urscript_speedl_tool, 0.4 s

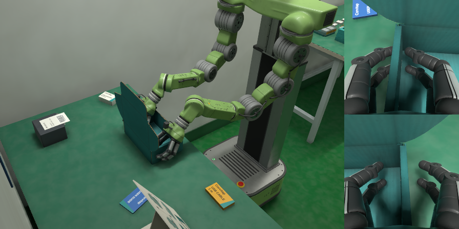R -177 992 1185, -63 67 -40, -54 -2 84, 60, tips 18 -38 147, 18 38 147, -18 38 147, -18 -38 147. L -48 997 1000, -59 66 -47, -61 2 79, 14, tips 18 12 144, 18 -18 146, -18 -18 146, -18 15 143. Base. Camera 1830, 1 62 79, 100 -1 0

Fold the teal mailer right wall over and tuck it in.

speedl(in_tool([0.000, 0.001, 0.000, 0.00, 0.00, 0.00]), a=5) # right
rq_move(129) # right
set_thumb([0.000, 0.000, 0.000]) # right
set_index([0.000, 0.000, 0.000]) # right
set_middle([0.000, 0.000, 0.000]) # right
set_ring([0.000, 0.000, 0.000]) # right
speedl(in_tool([0.000, 0.000, -0.001, 0.00, 0.00, 0.00]), a=5) # left
rq_move(131) # left
set_thumb([0.000, 0.058, 0.006]) # left
set_index([0.000, -0.050, 0.003]) # left
set_middle([0.000, -0.050, 0.002]) # left
set_ring([0.000, 0.059, 0.009]) # left
set_base([0.000, 0.000, -0.002])
